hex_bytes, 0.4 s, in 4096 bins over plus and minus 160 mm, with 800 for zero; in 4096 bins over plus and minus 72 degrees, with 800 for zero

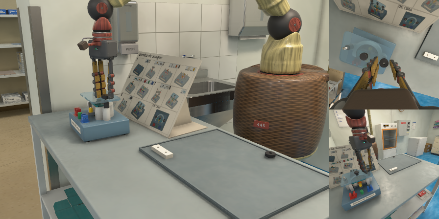R -207 240 1050, 0 100 0, 81 0 -59, 37. Camera 401, 0 28 96, 100 0 0

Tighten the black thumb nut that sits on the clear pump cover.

8008007FC8007FE2B0B7D
